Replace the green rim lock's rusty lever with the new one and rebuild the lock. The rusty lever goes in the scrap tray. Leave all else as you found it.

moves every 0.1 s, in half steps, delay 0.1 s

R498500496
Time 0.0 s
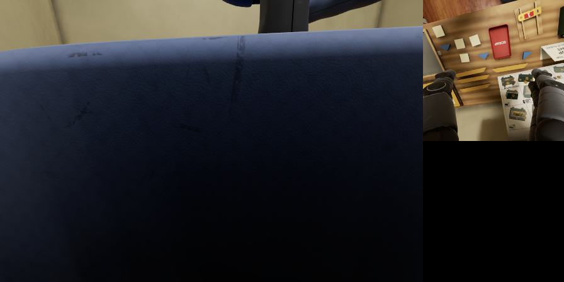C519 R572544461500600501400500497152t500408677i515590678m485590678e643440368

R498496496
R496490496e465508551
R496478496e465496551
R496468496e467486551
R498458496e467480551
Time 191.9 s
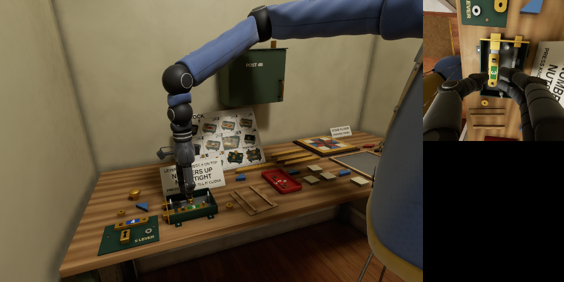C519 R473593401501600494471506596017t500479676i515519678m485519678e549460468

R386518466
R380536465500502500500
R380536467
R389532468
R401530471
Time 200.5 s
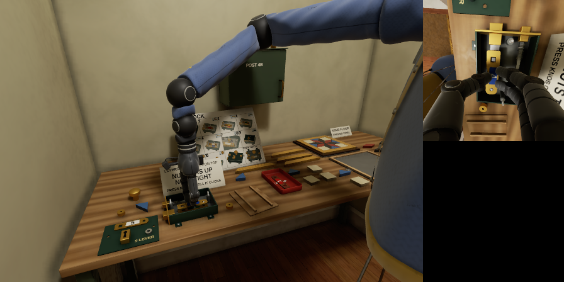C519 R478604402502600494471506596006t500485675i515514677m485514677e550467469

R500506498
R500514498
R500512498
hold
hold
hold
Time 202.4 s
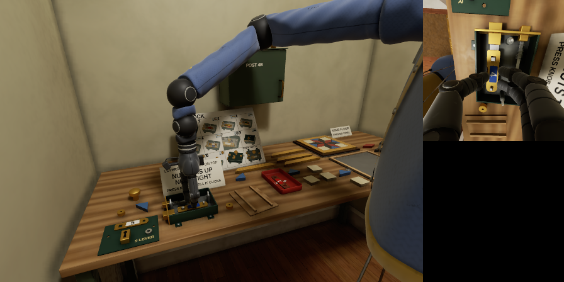C519 R478603402502600494472506596016t500480677i515519678m485519678e550466469

R463440487
R428454478
R399492469502500498500
R384520464
R380536465
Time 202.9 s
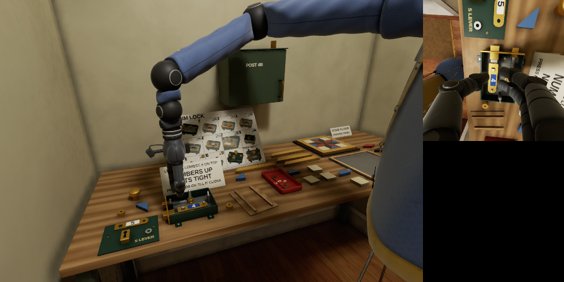C519 R465592398502600494472506596016t500480677i515519678m485519678e541459462

R383536469
R393534470500502502500
R401530471
R424522477
R448516483
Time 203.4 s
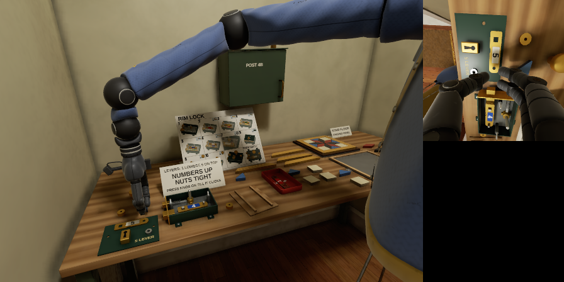C519 R435601390503600494473507596017t500480677i515519678m485519678e520469442

R475506492
hold
hold
hold
R500510498
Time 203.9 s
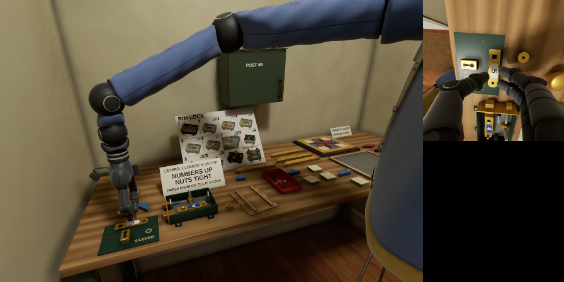C519 R428603388502600494472506596017t500480677i515519678m485519678e516471436

R498522498
R498530498
R500530498
R502526498
R500518500
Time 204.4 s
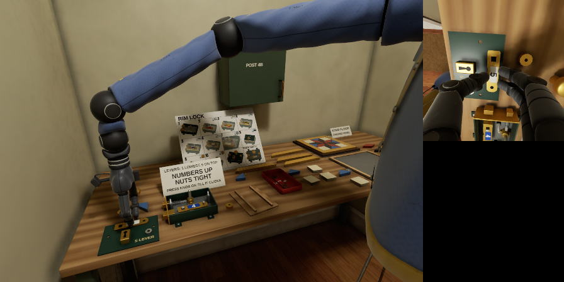C519 R428609388502600494472506596017t500480677i515519678m485519678e515475435

R500508498
Ri500501501
hold
Rm500501501
R502504498
R502500498
R502496498
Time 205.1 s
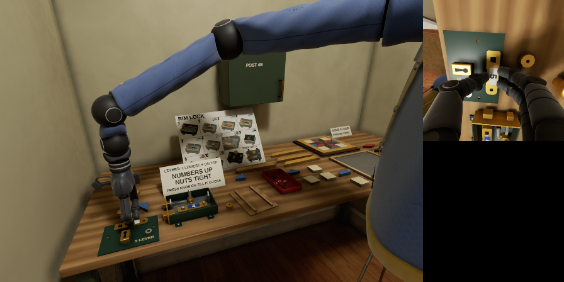C519 R428611389502600494472506596015t500480676i515517677m485517677e515476435

Ri500502501m500502501
Ri500502501m500502501
Rm500501501
Ri500502501
Rt500504500i500496500m500496500
Rt500505500i500494500m500494500
Rt500505500m500494499
Rt500505500i500494500m500494500
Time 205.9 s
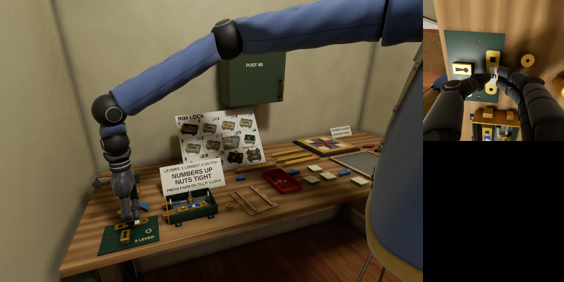C519 R428611389502600494472506596009t500484677i515515678m485515679e515476435

Rt500505498i500495498m500495498
Rt500506497
Rt500507497i500496498m500496498
Rt500508497i500496498m500496498
Rt500508496i500495498m500495498
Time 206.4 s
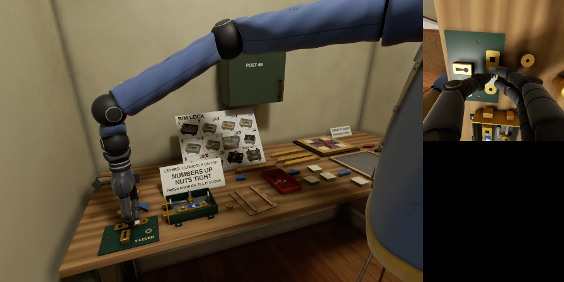C519 R428611389502600494472506596006t500484677i515512678m485512678e515476435

hold
Rt500510496i500494498m500494498
R500498498
R500488498t500512495i500493497m500493497
R500472498
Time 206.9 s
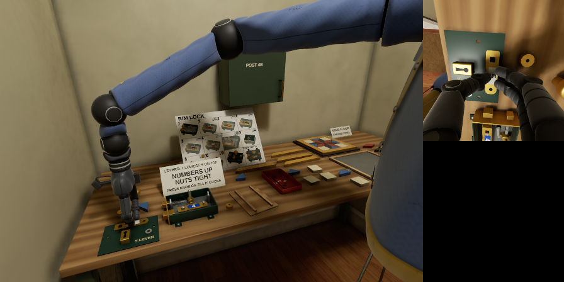C519 R428611389502600494472506596006t500484677i515512678m485512678e515476435

R502448498t500513494i500491496m500491496
R508426499
R528408503
R551404511t500515494i500489496m500489496
R584424520
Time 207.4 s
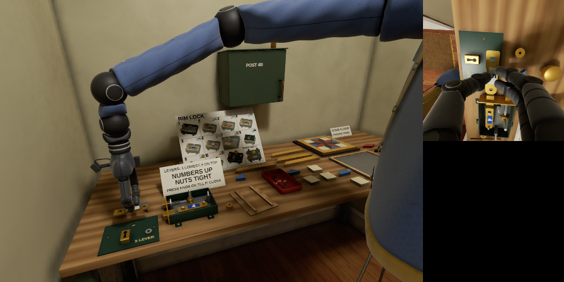C519 R431594390501600494472506596006t500484676i515513678m485513678e518466439

R609456528t500516493i500488495m500488495
R621480531
R623494531t500517492i500487494m500487494
R625504531500500498500
R619512529t500519491i500486493m500486493
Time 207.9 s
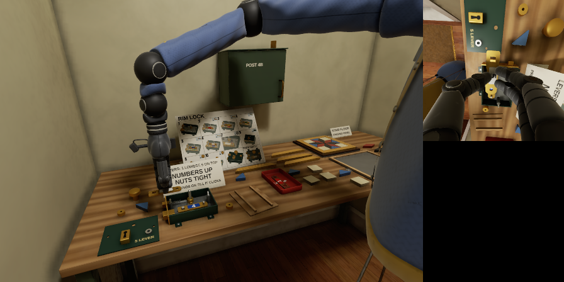C519 R460586397501600494472506596006t500485676i515513678m485513678e538456459

R592540522
R560568515t500520490i500485493m500484493
R531572505
R510552501t500522489i500483492e496534498
R500526496m500483492
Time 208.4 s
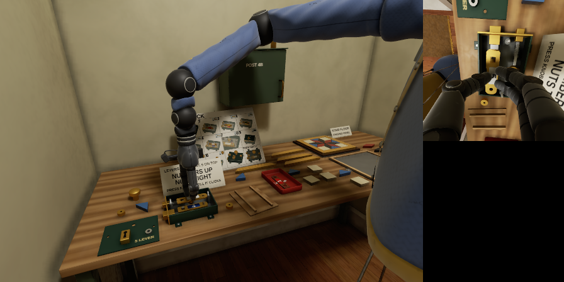C519 R478599402502600494472506596006t500485676i515513678m485513678e551464469

Rt500523488i500482492m500482492
hold
Rt500524487i500481491m500481491
hold
Rt500526486i500480490m500480490
hold
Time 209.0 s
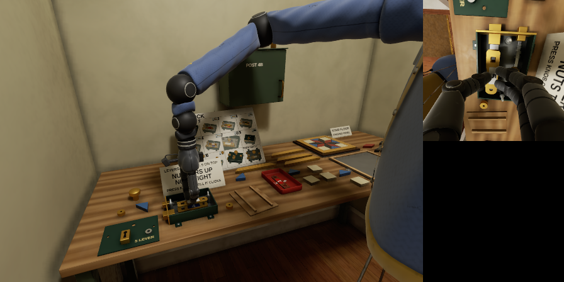C519 R478601402502600494472506596006t500485676i515513678m485513678e550465469

Rt500527485i500479490m500479490
hold
Rt500528484i500478489m500478489
hold
R500498498500498500500t500530483i500477488m500477488
hold
R500500498t500531482i500476488m500475488
R502502498
R502506498t500532481i500475487m500474487
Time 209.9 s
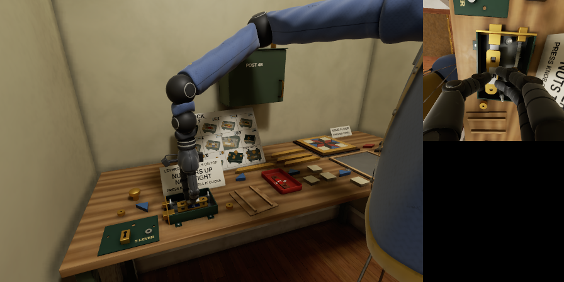C519 R478601402502600494472506596006t500485676i515513678m485513678e550465469

R500508498
R500508496t500533480i500473486m500473486
hold
Rt500535479m500472485
R500496498i500472485
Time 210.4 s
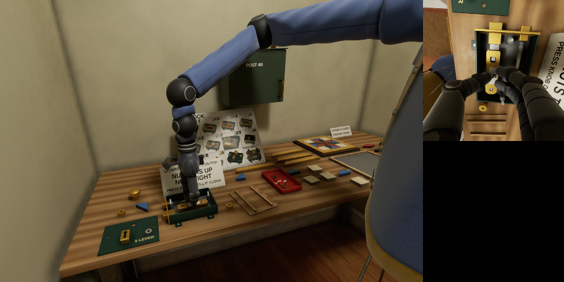C519 R478604402502600494472506596006t500485676i515513678m485513678e549467469

Rt500536478m500471485
hold
R500502498t500537477i500470484m500470484
R500508498
R500508498t500538475i500469483m500469483
hold
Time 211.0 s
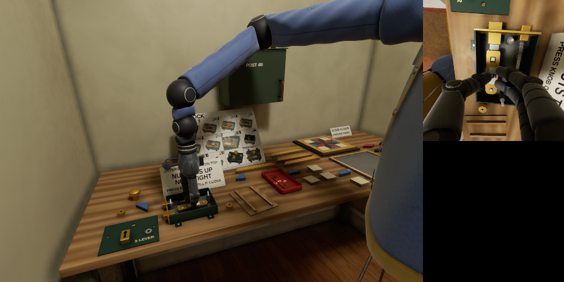C519 R478605402502600494472506596006t500485676i515513678m485513678e549468469

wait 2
Rt500536477i500471484m500471484
Rt500522488i500483491m500483491
Rt500504498i500499498m500499498
Rt500495500i500505500m500505500
Rt500494501i500506501m500506501
R500496498t500494501m500506501
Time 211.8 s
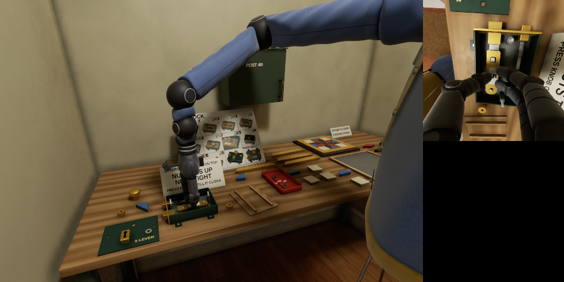C519 R478605402502600494472506596007t500485676i515514677m485514677e549468469

R500488498t500498500i500502500m500502500
R500480496
R500468496
R502462496
R502464498
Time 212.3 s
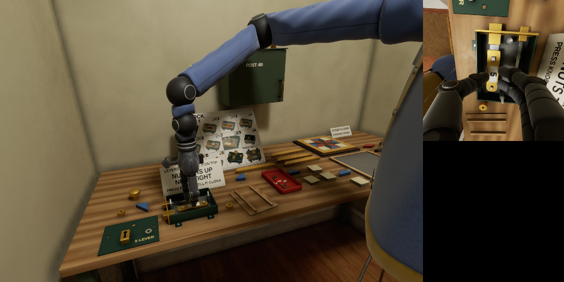C519 R478602402502600494472506596016t500480676i515518678m485519678e550466469

R502472498
R500482498
hold
hold
hold
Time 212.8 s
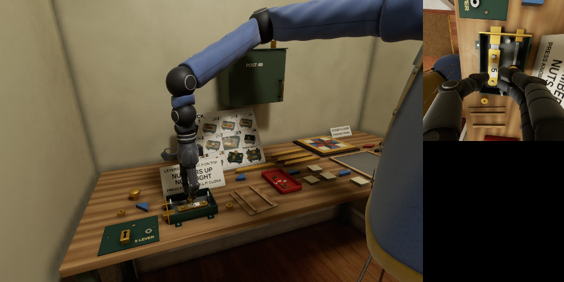C519 R478596402502600494472506596016t500480676i515518678m485519678e551462469

Rt500497502i500504502m500504502
R500498498t500479507i500521506m500521506
Rt500455507i500545506m500545506
Rt500439499i500560499m500560499
Rt500454495i500548495m500548495
Rt500473493i500530493m500530493
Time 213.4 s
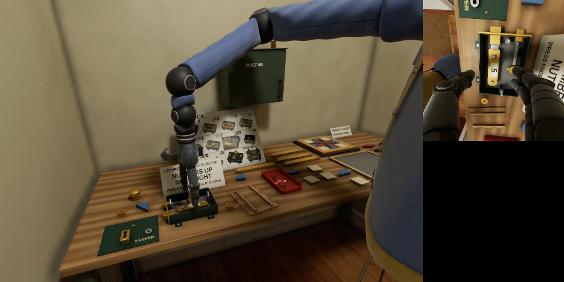C519 R478596402502600494472506596101t500437684i515561685m485561685e551462469

Rt500488496i500513496
hold
Rt500497499
hold
R498490496502500502500t500508500i500492500m500491500
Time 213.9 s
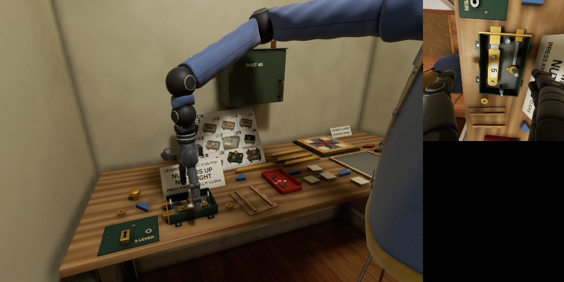C519 R478596402502600494472506596152t500408677i515590678m485590678e551462469

R493474493508500503500t500512500i500488500m500488500
R478468478510500503500t500511500i500489500m500489500
R452474458508500501500t500509499i500490499m500489499
R428486442t500507500i500489500m500489500
R411492432t500506500i500489500m500489500e418502433
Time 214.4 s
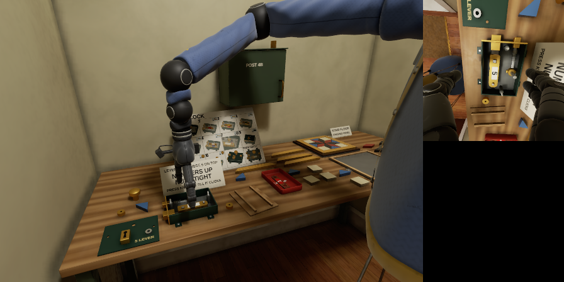C519 R473591398500600499472501596131t500422677i515576678m485575678e545458465

R407500426t500506500i500488500m500488500
R407504426t500507500i500489500m500488500
R424524437t500508500i500489500m500488500
R448550459t500508500i500488500m500488500
R474564480t500509500i500488500m500488498
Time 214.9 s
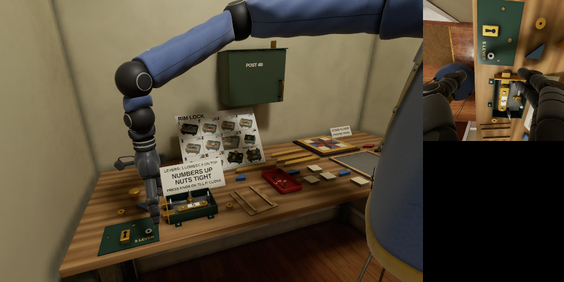C519 R450593381501600500472501596103t500433677i515558678m485557678e524461446

R491556493t500509500i500488495m500488493
R500534498t500509500i500488489m500488487
R504514500t500509500i500487483m500488485
R502502500t500509498i500489487m500489489
Rt500511492i500490493m500490495
